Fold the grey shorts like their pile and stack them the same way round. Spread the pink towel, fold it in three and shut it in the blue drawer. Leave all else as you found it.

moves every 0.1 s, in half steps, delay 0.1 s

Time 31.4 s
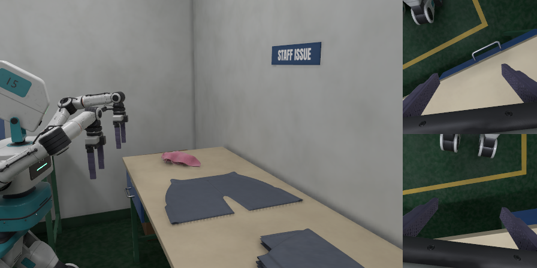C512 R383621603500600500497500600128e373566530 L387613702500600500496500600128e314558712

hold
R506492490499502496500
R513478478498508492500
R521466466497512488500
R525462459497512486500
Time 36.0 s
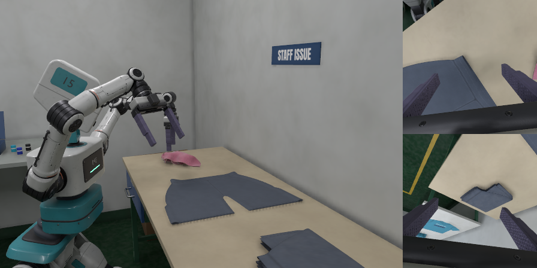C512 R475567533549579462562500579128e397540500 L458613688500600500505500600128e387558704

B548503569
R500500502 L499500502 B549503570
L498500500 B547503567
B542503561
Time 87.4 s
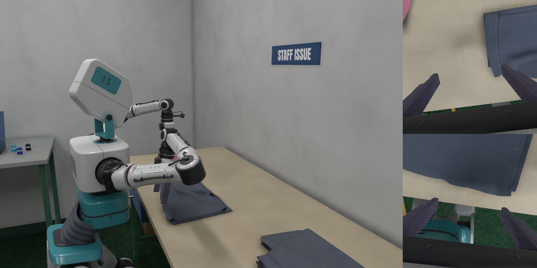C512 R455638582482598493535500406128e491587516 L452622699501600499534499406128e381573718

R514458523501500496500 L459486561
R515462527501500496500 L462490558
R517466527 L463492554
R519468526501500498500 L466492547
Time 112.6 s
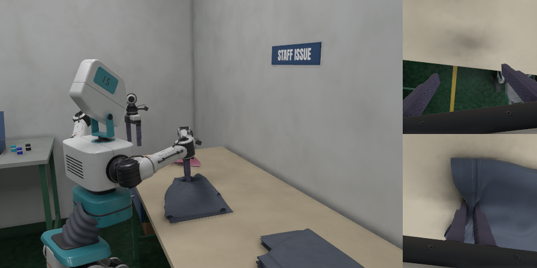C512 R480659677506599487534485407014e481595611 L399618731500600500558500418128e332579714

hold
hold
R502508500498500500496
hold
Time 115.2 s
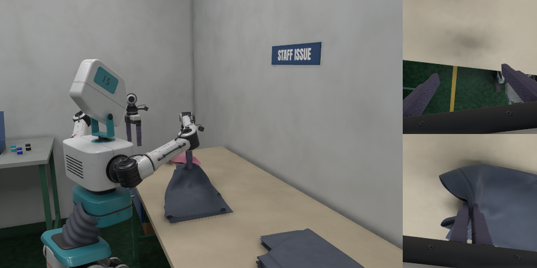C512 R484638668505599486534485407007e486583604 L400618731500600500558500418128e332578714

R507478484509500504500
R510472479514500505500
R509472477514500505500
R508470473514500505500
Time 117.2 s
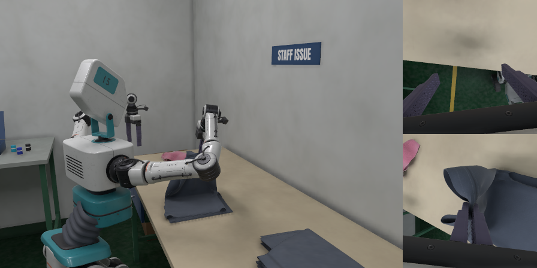C512 R500611625481584550530554421007e502595526 L400618731500600500558499418128e332578714

R521506442523500509500e461528411
R521514442523500509500
R522518444523500509500
R522522446523500509500
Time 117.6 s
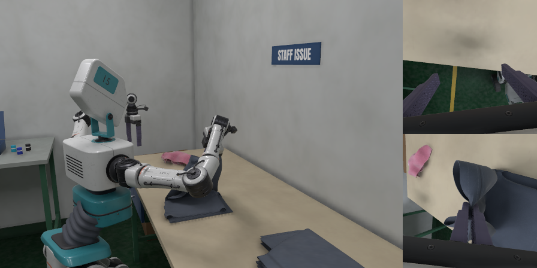C512 R505613612476573565525569432007e492601506 L399618731500600500558500418128e332578714

R521526448523500509500
R519528450521500510500
R518530453520500508500
R515534458515500505500
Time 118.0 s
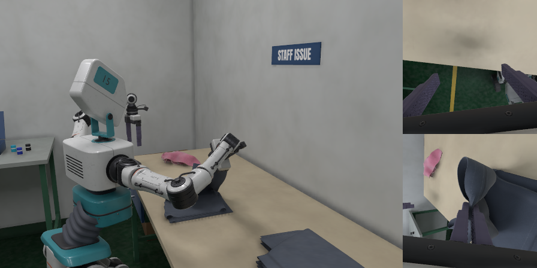C512 R509618602472560575521580443007e483602496 L399618731500600500558500418128e332578714

R513536460514500505500
R514538462512500506500
R513538466511498504500
R511538469511498504500e489508490
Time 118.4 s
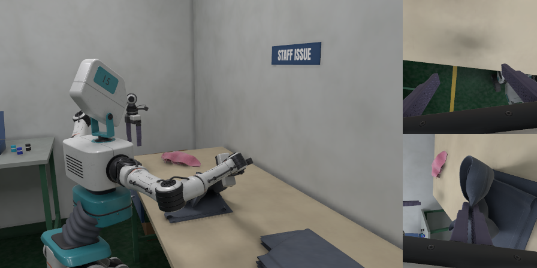C512 R512626593470550581517587453007e475601490 L400618731500600500558500418128e332578714

R512536471509500504500e488520493 Le500500500
R511530475507502503500e490534494 Le500500500
R506524482507500503500e494542499
R505522485507500503500e494552501
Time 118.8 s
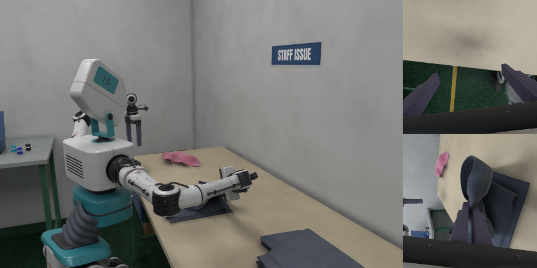C512 R515635586469542585515591460007e472608488 L400618731500600500558500418128e332579714

R507524484507500503500e495556503
R506528482507500503500e493560506
R506530480507500503500e494564510
R506526482507500503500e495560514
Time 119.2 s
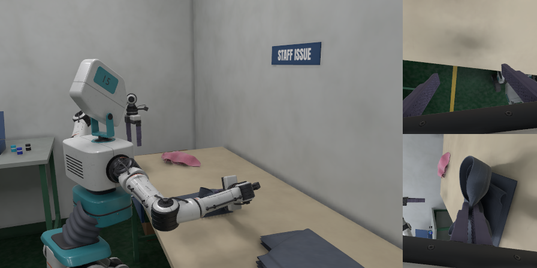C512 R516641582468537587513593465007e471621489 L400618731500600500558500418128e332579714

R506518488504500501500e496540511
hold
hold
hold
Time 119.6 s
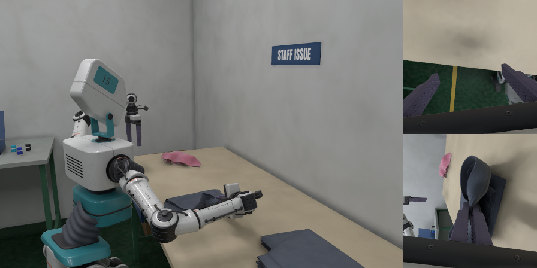C512 R517644580467535588512594468007e470626491 L400618731500600500558500418128e332578714

hold
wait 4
R500500500502500501521
hold
R500500500500500500500
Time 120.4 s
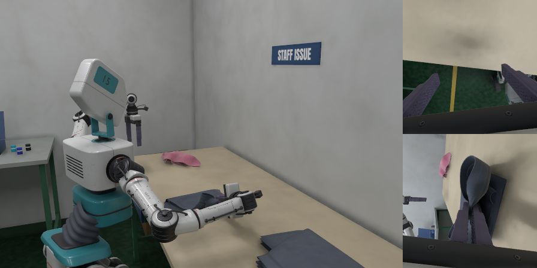C512 R517644580467534588512594468007e470626491 L399618731500600500558500418128e332578714

hold
hold
hold
hold
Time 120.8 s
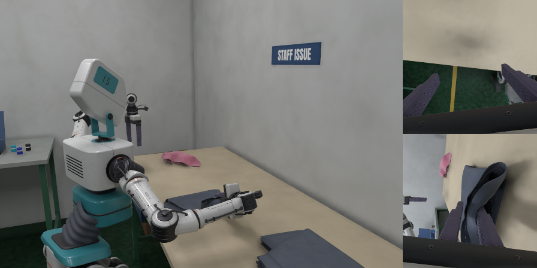C512 R517644580467534588512594468028e470626491 L400618731500600500558500418128e332578714

hold
R501500496
R503500487499500496500
R507502478499500494500e496512501
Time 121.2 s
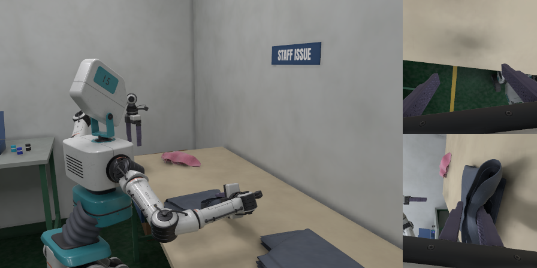C512 R517644580467534588512594468028e470626491 L400618731500600500558500418128e332578714

R510502473497500495500e497516503
R509500469497500495500e497514503
R509498467496500493500e495514503
R510498465496500493500e497514505
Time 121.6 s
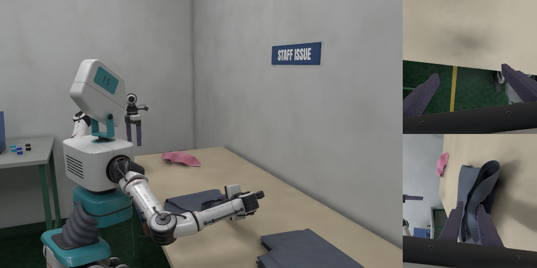C512 R519644573469538587517592466028e469630491 L400618731500600500558500418128e332578714

R510496465496500493500e497512505
R508492465496500493500e497510503
R506490466496500493500e499508502
R507490468496500493500e501508504
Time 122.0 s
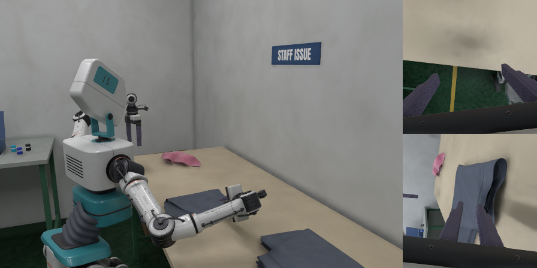C512 R521643565472542586522590463028e468632492 L399618731500600500558500418128e332579714

R507488470496500493500e503504503
R506488474496500493500e503502503
R503490477497500495500e503502503
R502494483499500496500e502502501
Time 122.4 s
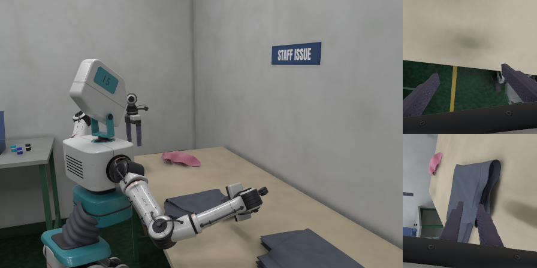C512 R522640559475546585526588461028e469633493 L400618731500600500558500418128e332578714

Re502502501
hold
R500500500
hold
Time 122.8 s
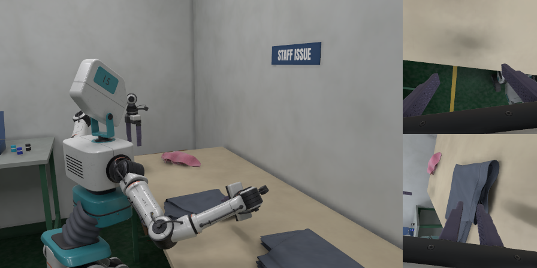C512 R523639557475546585528587460028e469634493 L400618731500600500558500418128e332578714

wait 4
R502496501 L500498500
R502488501e502490501 L500490500e500490500
R500478500e500478502 L500478500e500476500
R498468499e500466500 L500466500e500466500
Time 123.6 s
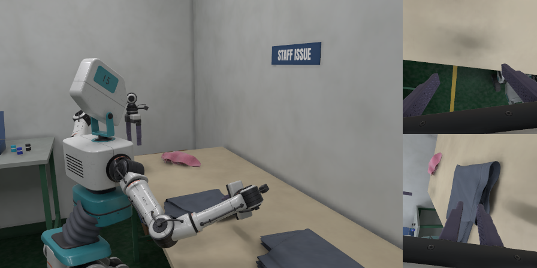C512 R523637557475546585528588460028e469633493 L400616731500600500558500418128e332578714

R500458500e500458500 L500458500e500460500
R500450500e502454500 L500450500e502454500
R500448500e502452500 L500448500e502454500
R500452500e502454500 L500452500e502456500
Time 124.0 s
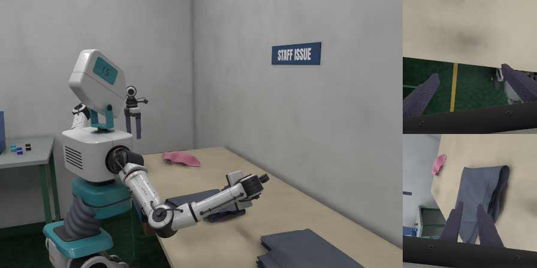C512 R523626557476546585528587460028e469621493 L400605731500600500558500418128e332566714

R500456500e502458500 L500458500e500458500
R500462500e500460500 L500462500e500460500
R500462500e500460500 L500462500e500460500
R500462500e500460500 L500462500e500460500
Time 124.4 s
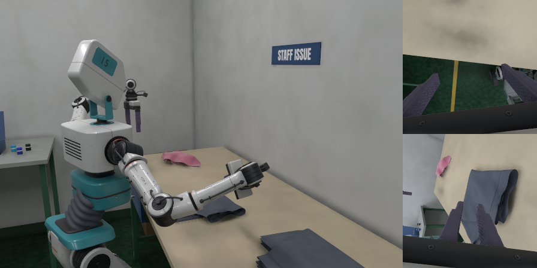C512 R523617557475546585528587460028e469612493 L400595731500600500558500418128e332557714

R500460500e500460500 L500460500e500460500
R500462500e500460500 L500460500e500460500
R500460500e500460500 L500460500e500460500
R500460500e500460500 L500460500e500460500
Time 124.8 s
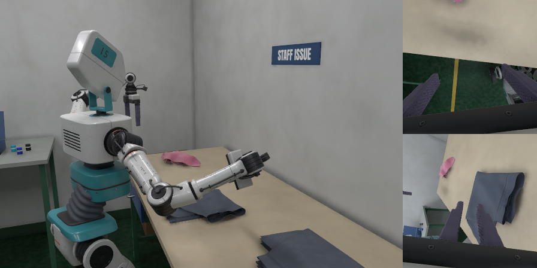C512 R523609557475546585528587460028e469605493 L400587731500600500558500418128e332550714

R500460500e500460500 L500460500e500460500
R500462500e500460500 L500462500e500460500
R500464500e500462500 L500466500e498462500
R500472500e498466500 L500472500e496466501
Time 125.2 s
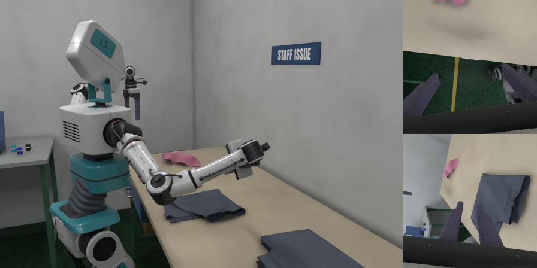C512 R523600557475546585528587460028e469596493 L400579731500600500558500418128e332541714

R500484500e498478500 L500484500e496478501
hold
hold
L500498500
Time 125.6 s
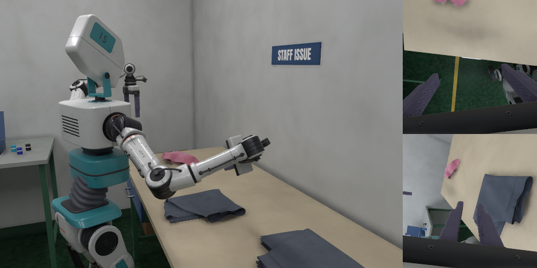C512 R523597557475546585528588460028e469591493 L400576731500600500558500418128e332536714

hold
hold
B500500497
B500500486
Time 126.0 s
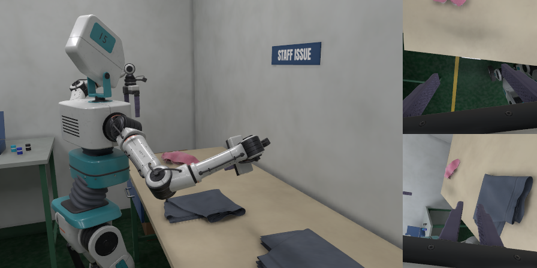C512 R523597557476546585528587460028e469591493 L400576731500600500558500418128e332536714

R500500500 B500500470
R500500498 L502500500 B500500454
L504500499 B500500443
R500500498 B500500437
